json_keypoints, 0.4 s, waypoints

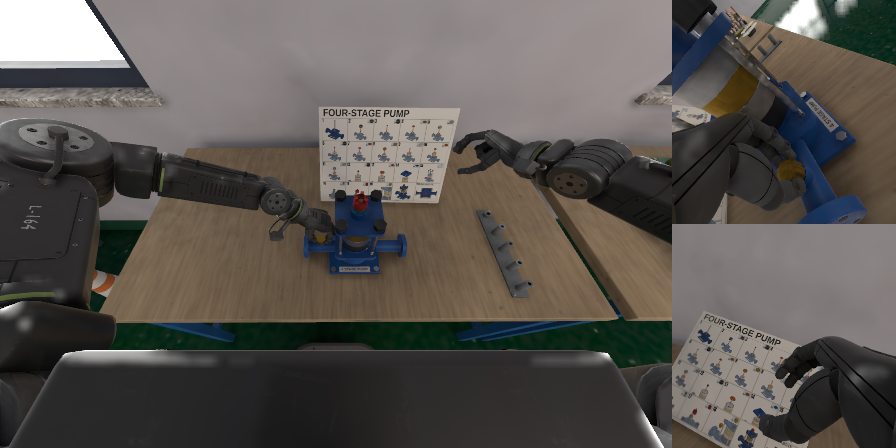R 516 -284 1092, 30 50 -81, 94 0 34, 38, tips 13 14 104, 20 65 105, 5 64 105, -8 34 55, -17 33 50. L 429 42 884, 0 1 -100, -3 100 1, 18, tips 15 -24 104, 20 -55 105, 5 -55 105, -8 -34 50, -18 -33 45. Base. Head 0 57. Camera 122 -3 1439, 54 0 -84, 0 -100 0
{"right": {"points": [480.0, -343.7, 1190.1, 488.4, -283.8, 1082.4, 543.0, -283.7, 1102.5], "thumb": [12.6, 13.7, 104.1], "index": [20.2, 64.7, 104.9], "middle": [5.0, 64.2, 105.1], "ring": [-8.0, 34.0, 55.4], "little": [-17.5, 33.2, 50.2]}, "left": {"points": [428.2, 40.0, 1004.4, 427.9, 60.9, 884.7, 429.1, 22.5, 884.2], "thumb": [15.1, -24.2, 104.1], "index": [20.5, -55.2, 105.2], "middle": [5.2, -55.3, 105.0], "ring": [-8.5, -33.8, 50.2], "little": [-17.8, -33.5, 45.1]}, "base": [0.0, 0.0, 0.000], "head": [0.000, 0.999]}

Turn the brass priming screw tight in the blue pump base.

{"right": {"points": [481.8, -342.4, 1189.6, 489.9, -282.4, 1081.9, 544.7, -282.3, 1102.0], "thumb": [12.7, 13.5, 104.1], "index": [20.1, 64.9, 104.9], "middle": [4.9, 64.2, 105.0], "ring": [-8.0, 34.8, 55.1], "little": [-17.3, 33.2, 50.3]}, "left": {"points": [429.4, 41.9, 1005.6, 438.0, 49.5, 885.6, 419.6, 34.5, 885.7], "thumb": [12.1, -35.3, 101.0], "index": [18.8, -48.6, 103.1], "middle": [5.1, -49.0, 102.5], "ring": [-8.5, -34.8, 47.9], "little": [-17.8, -34.0, 43.1]}}
